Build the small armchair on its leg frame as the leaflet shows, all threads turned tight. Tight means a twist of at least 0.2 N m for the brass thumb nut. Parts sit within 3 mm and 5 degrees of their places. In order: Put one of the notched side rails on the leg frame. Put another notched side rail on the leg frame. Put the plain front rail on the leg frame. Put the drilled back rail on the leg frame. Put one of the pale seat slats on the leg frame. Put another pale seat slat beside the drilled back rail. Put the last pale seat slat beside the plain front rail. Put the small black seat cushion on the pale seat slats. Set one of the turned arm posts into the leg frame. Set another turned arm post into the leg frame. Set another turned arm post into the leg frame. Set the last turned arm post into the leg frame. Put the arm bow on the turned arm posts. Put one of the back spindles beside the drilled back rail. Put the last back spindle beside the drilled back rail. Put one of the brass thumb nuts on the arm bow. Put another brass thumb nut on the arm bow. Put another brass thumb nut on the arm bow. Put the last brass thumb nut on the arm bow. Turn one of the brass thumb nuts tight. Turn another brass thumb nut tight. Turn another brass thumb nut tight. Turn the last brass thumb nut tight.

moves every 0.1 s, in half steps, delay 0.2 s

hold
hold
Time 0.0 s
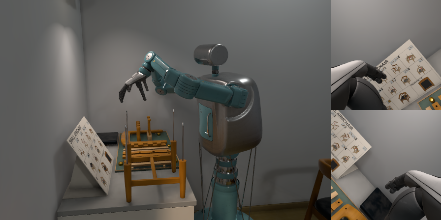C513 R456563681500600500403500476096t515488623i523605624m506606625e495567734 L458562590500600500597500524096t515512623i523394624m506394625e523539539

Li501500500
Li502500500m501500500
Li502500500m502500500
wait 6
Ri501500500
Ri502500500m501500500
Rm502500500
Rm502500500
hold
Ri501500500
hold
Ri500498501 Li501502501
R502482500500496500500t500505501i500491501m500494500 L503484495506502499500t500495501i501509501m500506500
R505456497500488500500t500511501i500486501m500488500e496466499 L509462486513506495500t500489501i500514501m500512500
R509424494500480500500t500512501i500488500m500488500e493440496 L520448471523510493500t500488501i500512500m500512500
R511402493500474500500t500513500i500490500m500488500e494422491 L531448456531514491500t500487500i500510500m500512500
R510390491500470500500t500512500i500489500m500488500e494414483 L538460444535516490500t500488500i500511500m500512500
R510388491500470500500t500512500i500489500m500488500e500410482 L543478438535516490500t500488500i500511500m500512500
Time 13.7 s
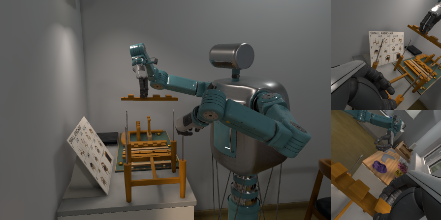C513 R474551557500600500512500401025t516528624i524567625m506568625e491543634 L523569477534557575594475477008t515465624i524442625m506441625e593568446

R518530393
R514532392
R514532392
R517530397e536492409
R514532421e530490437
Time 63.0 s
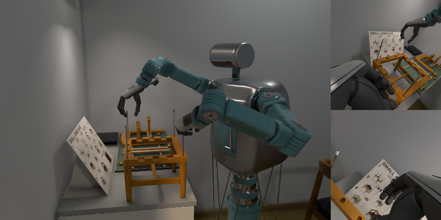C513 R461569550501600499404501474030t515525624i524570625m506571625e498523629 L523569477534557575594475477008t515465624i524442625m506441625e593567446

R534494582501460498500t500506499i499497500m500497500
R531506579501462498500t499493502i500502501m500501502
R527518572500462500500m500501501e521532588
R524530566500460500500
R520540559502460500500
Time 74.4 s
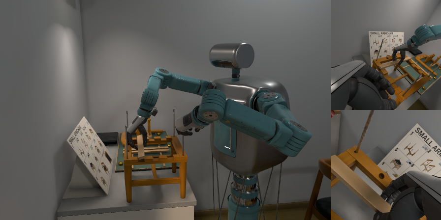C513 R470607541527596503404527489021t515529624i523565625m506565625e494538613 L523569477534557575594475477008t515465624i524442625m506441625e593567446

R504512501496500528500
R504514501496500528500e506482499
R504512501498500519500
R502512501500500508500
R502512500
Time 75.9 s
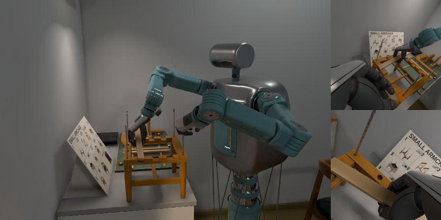C513 R470606541520598499403520488000t515544621i523555623m506557622e495535615 L523569477534557575594475477008t515465624i524442625m506441625e593567446

R500498500499500496500t501501500
Ri500501500m500500501
Ri500499499
Ri500498499
R506498501498502500500m500499500
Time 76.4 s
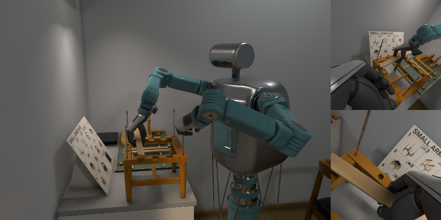C513 R471605541527596498404527488001t515542622i523558624m506558624e494537616 L523569477534557575594475477008t515465624i524442625m506441625e593567446

R517496502494502499500
R530498505489502498500t500501500e499484523
R541508507487504499500t500502500m500499499e499490529
R547516507485506497500e495498532
R549518507483504498500t500503499i499498500m500499499
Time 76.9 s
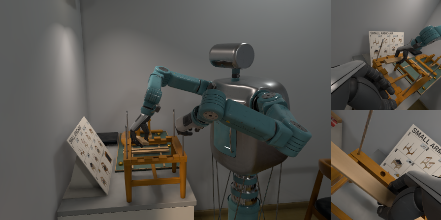C513 R475605541527596492404526488000t516542622i524557624m506557624e494536619 L523569477534557575594475477008t515465624i524442625m506441625e593567446

R543520508485504497500
R534524506487504499500m500499500
R523522503491502498500t501502499i500498499
hold
hold
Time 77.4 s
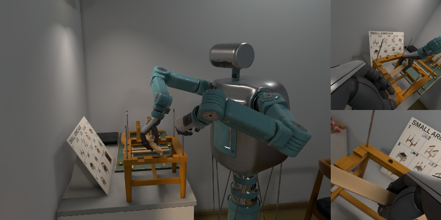C513 R486610542528594479404526489000t515544622i523556624m506556623e492537625 L523569477534557575594475477008t515465624i524442625m506441625e593567446

Rt500499501i500500501m500501501
hold
Ri500499500
R500496500500504500500t500502500m500499500
R502492500502510500500i500498499
R503494497502520501500t501503499
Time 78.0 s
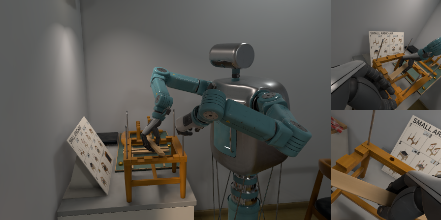C513 R486611542529593478404527488000t515542622i523557625m506556624e492538626 L523569477534557575594475477008t515465624i524442625m506441625e593567446

R503500497502526501500
R503504497502524501500
R501504498502520500500
hold
R502500500500504500500e503492495
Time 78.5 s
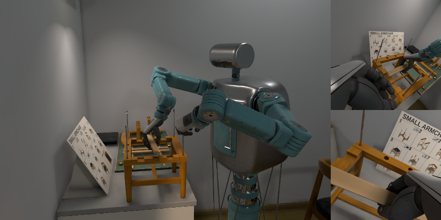C513 R487610542524594475404526505000t515544622i524556624m506555624e493537622 L523569477534557575594475477008t515465624i524442625m506441625e593567446

hold
R500500500
hold
hold
R500504502508500500500
R502508501516498500500
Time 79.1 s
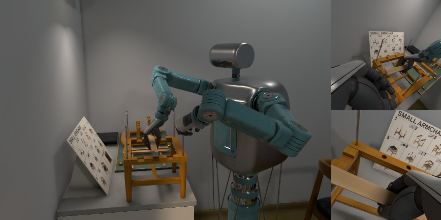C513 R487611541523594474404526510000t515544622i524556624m506555624e493536620 L523569477534557575594475477008t515465624i524442625m506441625e593567446

R502510500514498497500
R502510500
hold
hold
hold
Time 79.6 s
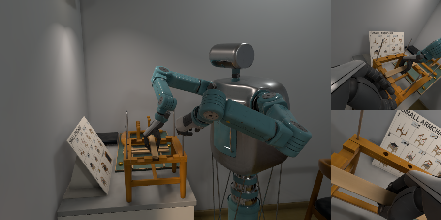C513 R487613542524595482404527511000t515544622i524556624m506555624e494536617 L523569477534557575594475477008t515465624i524442625m506441625e593567446

R504502499499502494500
R506504501498502490500
R504504501500500482500
R502504500500500475500i499498500
R500508500502500475500t500502500m500499500
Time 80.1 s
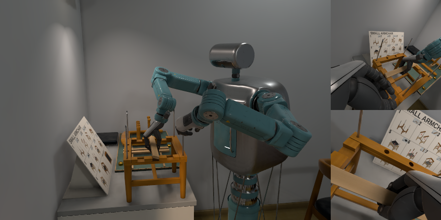C513 R488613542527594481405530512000t516544622i524556624m506555624e494537617 L523569477534557575594475477008t515465624i524442625m506441625e593567446

R500510500503500477500m500499499
R500506500503500485500t500503499i500498499m500498499
Rt501504498i500497499m500498499
Rt501506498i500496499m500497499
Rt501508497i499495499m500496499
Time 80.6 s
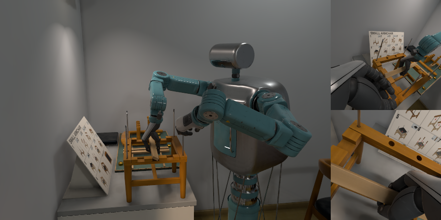C513 R489615542545587483413548513000t515545622i523555624m506555623e492543618 L523569477534557575594475477008t515465624i524442625m506441625e593567446

Rt501509496i499494498m500496498
Rt500495503i500499501m501501502
Rt500497503i500497501m501499502
Rt500487502i501508500m500508501
Rt500484500i501513499m500513500
